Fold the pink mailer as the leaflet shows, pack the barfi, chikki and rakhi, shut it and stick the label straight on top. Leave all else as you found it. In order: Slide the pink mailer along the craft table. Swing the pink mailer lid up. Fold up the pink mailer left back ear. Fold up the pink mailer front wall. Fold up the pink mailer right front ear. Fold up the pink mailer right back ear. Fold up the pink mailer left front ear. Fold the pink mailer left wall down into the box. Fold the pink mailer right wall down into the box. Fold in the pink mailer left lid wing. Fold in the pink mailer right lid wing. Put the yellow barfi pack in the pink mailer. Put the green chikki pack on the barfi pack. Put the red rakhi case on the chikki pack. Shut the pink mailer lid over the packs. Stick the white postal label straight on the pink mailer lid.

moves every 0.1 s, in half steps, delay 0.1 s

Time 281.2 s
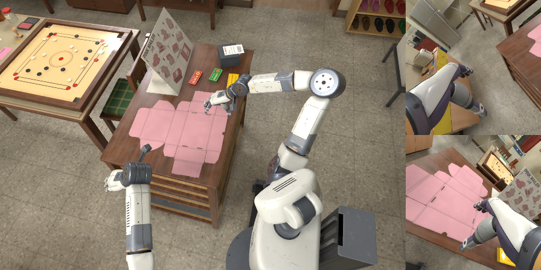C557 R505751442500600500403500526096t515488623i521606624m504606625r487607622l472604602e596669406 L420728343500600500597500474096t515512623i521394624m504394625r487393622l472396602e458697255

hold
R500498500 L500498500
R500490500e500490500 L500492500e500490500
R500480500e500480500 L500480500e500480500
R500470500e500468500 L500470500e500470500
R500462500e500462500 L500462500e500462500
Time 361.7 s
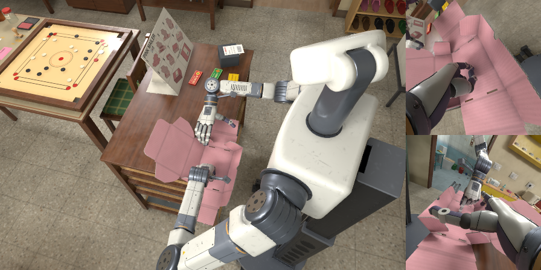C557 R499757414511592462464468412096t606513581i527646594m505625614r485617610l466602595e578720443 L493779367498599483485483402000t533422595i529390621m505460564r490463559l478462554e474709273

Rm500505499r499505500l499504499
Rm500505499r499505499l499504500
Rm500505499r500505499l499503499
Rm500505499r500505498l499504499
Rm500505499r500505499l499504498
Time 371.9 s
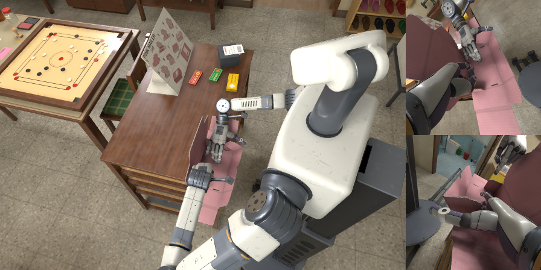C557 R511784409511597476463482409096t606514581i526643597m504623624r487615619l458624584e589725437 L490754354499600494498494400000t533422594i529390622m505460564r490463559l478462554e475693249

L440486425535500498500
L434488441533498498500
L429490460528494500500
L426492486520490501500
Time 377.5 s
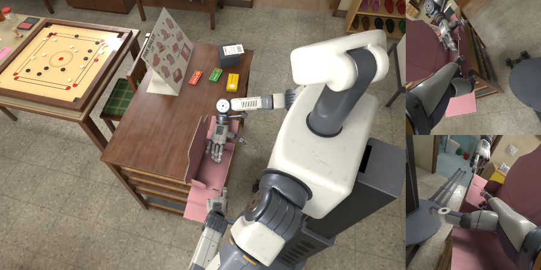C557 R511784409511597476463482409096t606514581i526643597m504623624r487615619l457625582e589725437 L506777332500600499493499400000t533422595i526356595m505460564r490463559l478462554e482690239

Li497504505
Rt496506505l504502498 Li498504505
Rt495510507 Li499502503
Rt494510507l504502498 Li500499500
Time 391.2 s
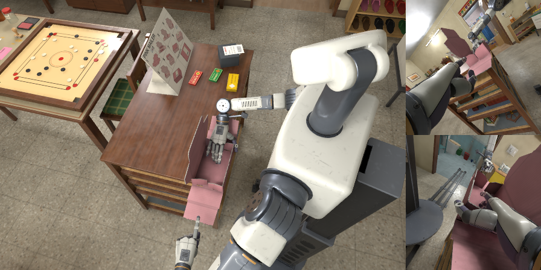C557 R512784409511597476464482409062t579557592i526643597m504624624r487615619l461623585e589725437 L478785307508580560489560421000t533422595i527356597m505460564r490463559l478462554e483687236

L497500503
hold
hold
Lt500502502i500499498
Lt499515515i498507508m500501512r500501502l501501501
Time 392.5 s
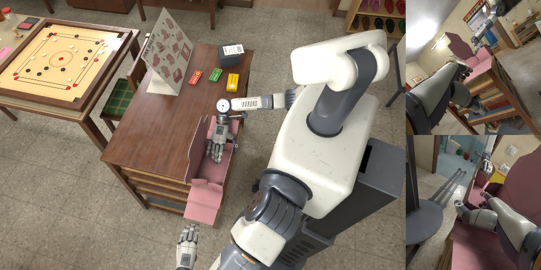C557 R512784409511597476464482409062t579557592i526643597m504624624r487615619l461623585e589725437 L479785306509577563490564424096t515511623i521394624m504394625r488398623l473401605e483689236

Ll499494497
L499518502508500499500
L499550502521500496500
L500570503529500496500
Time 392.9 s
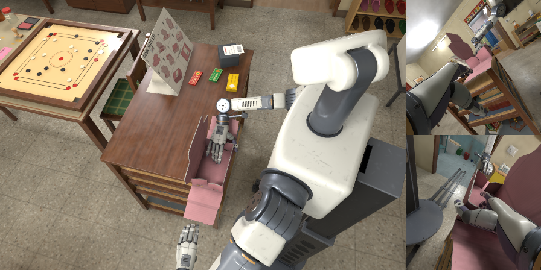C557 R512784409511597476464482409062t579557592i526643597m504624624r487615619l461623585e589725437 L479789306509573568490569428096t515512623i521394624m504394625r487393621l472396602e484695240

L502564504527502496500
L503554505523500498500
L502546510518500497500
L510536526515500497500
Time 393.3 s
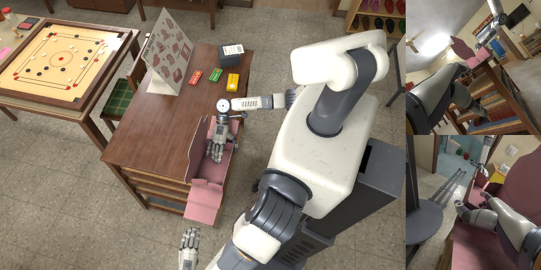C557 R512784409511597476464482409062t579557592i526643597m504624624r487615619l461623585e589725437 L479800307511560580492580441096t515512623i521394624m504394625r487393621l472396602e491715256

L515522548
L518512564503500500500
L515504564e485494506
L509502543e486494501
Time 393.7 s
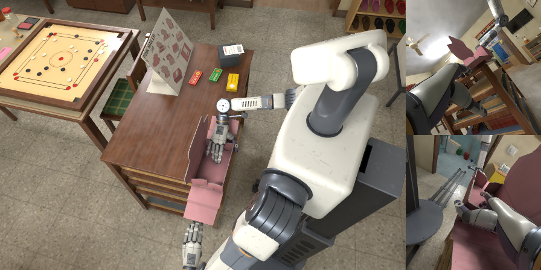C557 R512784409511597476464482409062t579557592i526643597m504624624r487615619l461623585e589725437 L483803318512556582492583445096t515512623i521394624m504394625r487393621l472396602e493720263

L503500518e493496499
Le498498499
hold
hold
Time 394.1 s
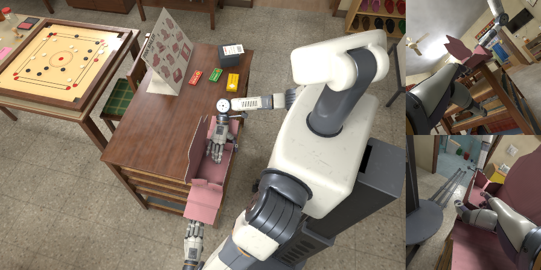C557 R512784409511597476464482409062t579557592i526643597m504624624r487615619l461623585e589725437 L483802320512556582492583444096t515512623i521394624m504394625r487393621l472396602e492719263

hold
L499472507t500485501i500510501m500511500r500511500l500508504
L500442510t500484501i500512501m500513500r500513500l500509505
L498422512t500486500i500513500m500512500r500512500
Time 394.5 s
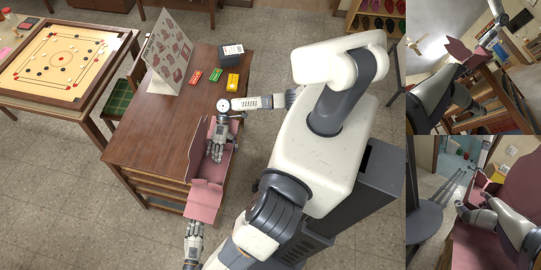C557 R512784409511597476464482409062t579557592i526643597m504624624r487615619l461623585e589725437 L484797321511556582492583444083t515501624i521403626m504403625r487402621l472402605e489714257

L500420513497500500500t500488500i500511500m500512500r500512500l501507503
L502420517493502499500t500488500i500512500m500512500r500513500l501509503
L504420521489504501500t500493500i500512500m500512500r500512500l501510502
L504422527485506503500t500495500i500505500m500505500r500505500l500507501
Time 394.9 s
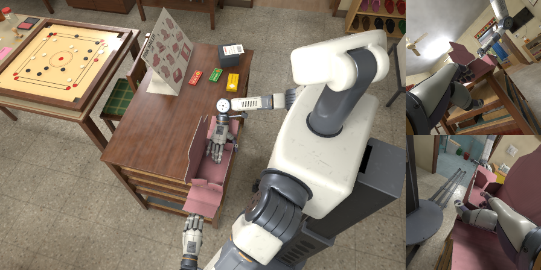C557 R512784409511597476464482409062t579557592i526643597m504623624r487615619l461623585e589725437 L484782323512561579491580440055t515488624i521418625m504418625r488417621l473412609e483698244

L505424532480506502500t500501500i500501500m499500500r500504500l500506500
L507430545477506502500t500495500i500502500m499500500l500504500
L510436554476508504500t500489499i500506500m500502500l500503500
L512442561478510505500t501483498i500509499m500504499
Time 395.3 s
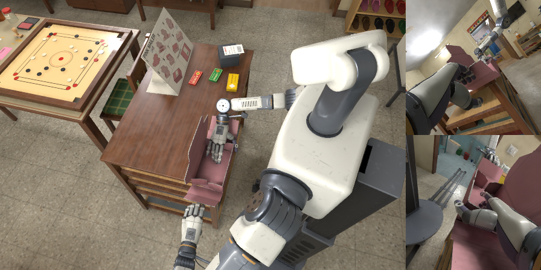C557 R512784409511597476464482409062t579557592i526643597m504623624r487615619l461623585e589725437 L485769329513571570487571431050t515485624i521420625m504420625r488420621l473418609e481687238

L512450564479510504500t501485498i500509499m501505499
L513460570486508501500t499507501i500497500m500499500
L514470571492508501500e470500530
L516478570494508501500m500495502
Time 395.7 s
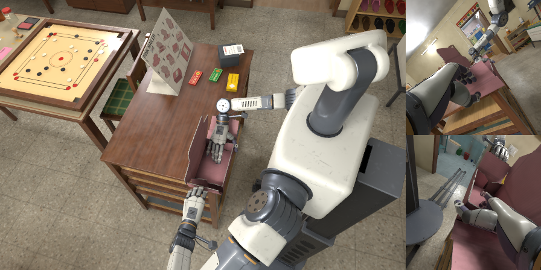C557 R512784409511597476464482409062t579557592i526643597m504624624r487615619l461623585e589725437 L489760343516579559480561423041t515480624i521424625m504424625r488421621l473419609e476681239

L514480565493506502500t500505500m500496501
L515482561493502502500m500496501
L514486555
L512498551497500500500
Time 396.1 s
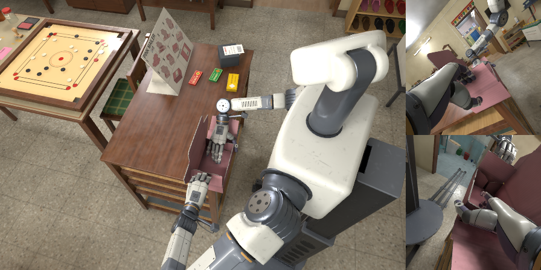C557 R512784409511597476464482409062t579557592i526643597m504624624r487615619l461623585e590725437 L492756355516582555478558421047t515484624i521423625m504422625r488421621l473419609e472683245

L512512549
L510524542
L506532531497500500500i500498500
L503534515496500502500
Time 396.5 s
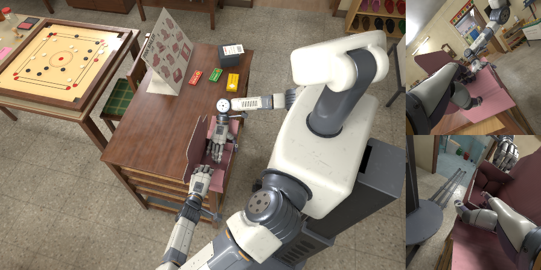C557 R512784409511597476464482409062t579557592i526643597m504624624r487615619l461623585e590725437 L494759362516582555477557421048t515484624i521422625m504422625r488421621l473419609e470688251

L501534506495500503500
L497532503491498508500
L496526507486494514500t500499500m500500499r500504500l500504500
L496518512482490522500t500494500i500503500m500503499
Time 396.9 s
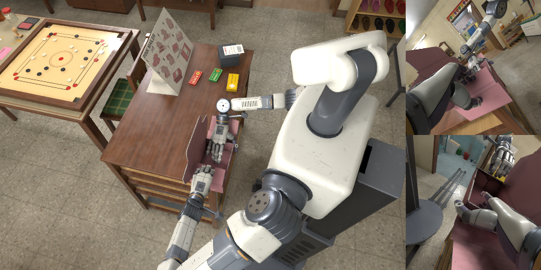C557 R512784409511597476464482409062t579557592i526643597m504623624r487615619l461623585e590725437 L494764363511586550476551418051t515485624i521421625m504417626r488421621l473420609e471691252

L494514513479488529500t500492499i500504500m500503499r500504500
L493512515479488532500
L490512515479490535500
L490512515479490535500
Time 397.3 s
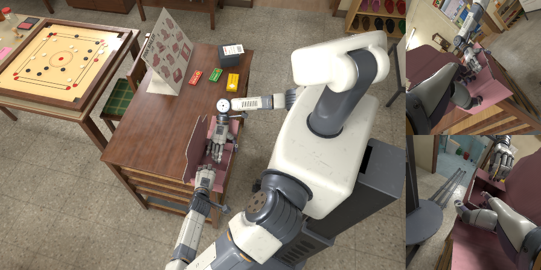C557 R512784409511597476463482409062t579557592i526643597m504623624r487615619l461623585e589725437 L493766364489592538474534410047t516483624i521422625m504420625r488425621l473423609e476697252

L490512515481492536500t499494500
L489514514481492536500t499495500
L489516514480494538500t499497500i500501500
L489522514477496535500t499498500i499500500m500499500
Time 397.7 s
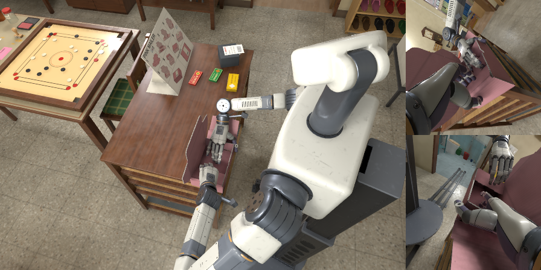C557 R512784409511597476463482409062t579557592i526643597m504623624r486615619l461623585e590725437 L491768366466591524473515405047t516484624i521423625m504420625r488425621l473423609e479705255

L489524514476498532500t499498500i500499500
L490518510484500520500t499498500
L493510505492500509500
Lt500493499i500502500m500501500
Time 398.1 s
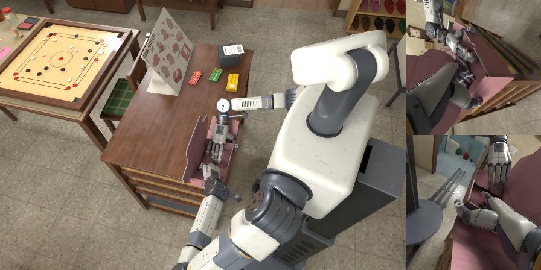C557 R512784409511597476463482409062t579557592i526643597m504624624r486615619l461623585e590725437 L490771367452587514472500404050t516485624i521421625m504419625r488425621l473423609e480709261

Lt500491499i500503500
Li500504500
Lm500501500l500501500
Lt500494499i500503500
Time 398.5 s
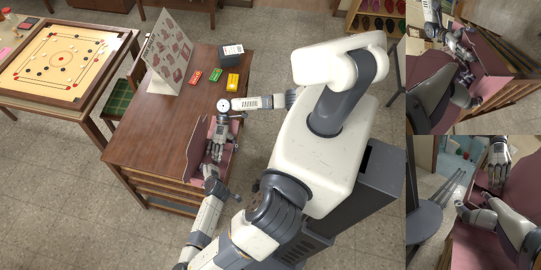C557 R512784409511597476463482409062t579557592i526643597m504623624r486615619l461623585e590725437 L490771367452587514472500404048t516484624i521422625m504420625r488425621l473423609e480709261

Lt500495500
R506520502l498502497 L493508502498502499500t500489499i500505500m500501500
R506516502 L489518501497504497500t501481497i500509499m500503500
R506514502l497502497 L486528499497504495500t501479496i500509499m500504500
R504512501l498502497 L486530499498502493500t502478495i500511498m500505499r500503500l500502500
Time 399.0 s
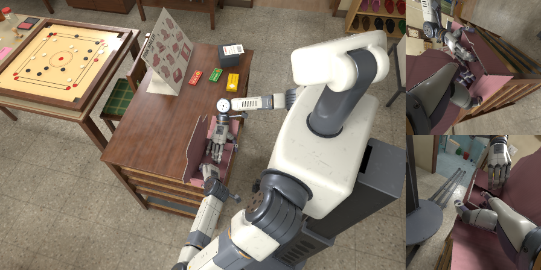C557 R512784409511597476463482409062t579557592i526643597m504623624r486615619l459625583e590725437 L489772366453587514471499404044t515482624i521424625m504422625r488425621l473424609e479709261

R504510501l500502497 L490530500498500490500t502478495i500509498m500505499r500504500l500503500
R504506501l501502497 L494526501499500489500t503479495i500508499m500505499r500504500l500504500
R503504503 L496522499498502490500t503480495m500504500r500503500l500504500
R503502500 L497514497i500505500m500504500r500503500
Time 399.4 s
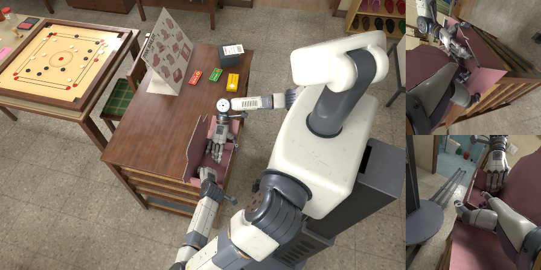C557 R512784410512596477463482409062t579556593i526643597m503623624r486615620l458626581e590725437 L487777365458590512471499404027t514472623i521434623m504428624r488429621l472426609e478708261

R501502498l501501499 L498508496t504483496i500505499m500504500r500504500l500504500
Rm500498501l501502498 L498508496i499506499
Rl501502497 L499508494t504485496i499507498m500503499r500504500l500504500
Rr501498501 L499508494i499508498m500503500r500503500l500503500
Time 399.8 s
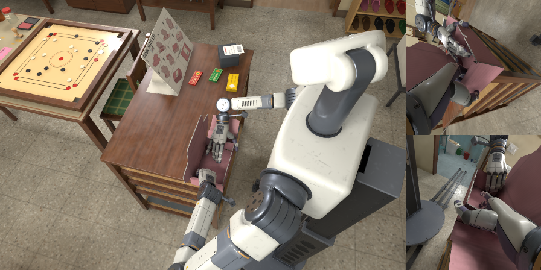C557 R512784410513596476463483409061t579556593i526643597m503621625r486614620l460627580e590725437 L487778364459591512470499405017t515466622i521436624m504433624r488433621l472431609e478707261

Rl499502497 L499508494i500509498m500503500r500503500l500503500
Rl498501498 L499508492i500510498
L499508492t504488496m500502499r500502500l500502500
Lt504488496i500512496m500503499r500502500l500502500
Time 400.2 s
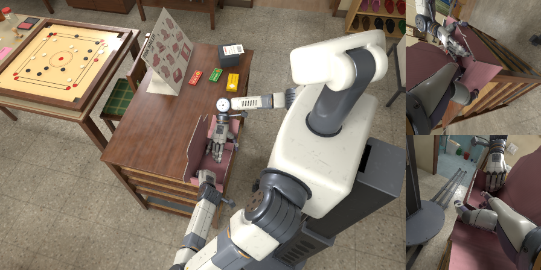C557 R512784410513596476463483409061t579556593i526643597m503622625r486614620l459628577e590725437 L487778363460591512470500405011t515462621i521436625m504436624r488437621l472434609e478706259

Lr500502500l500502500
Lt504488496i500513496m500503499r500502500
hold
L499506494r500503499l500501500
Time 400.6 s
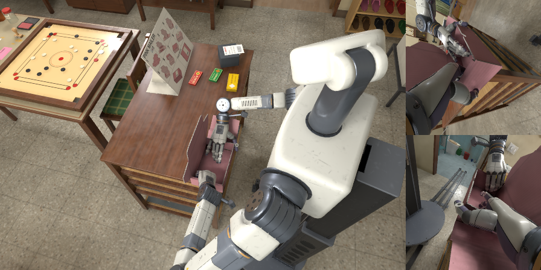C557 R512784410513596476463483409061t579556593i526643597m503622625r486614620l458628577e590725437 L487778363460591513470500405010t515462621i521437624m504437623r488438622l472437609e478706259

Lt504488496m500503499
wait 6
Lt505488496i499513496m500503499r500503499l500501500
hold
hold
hold
hold
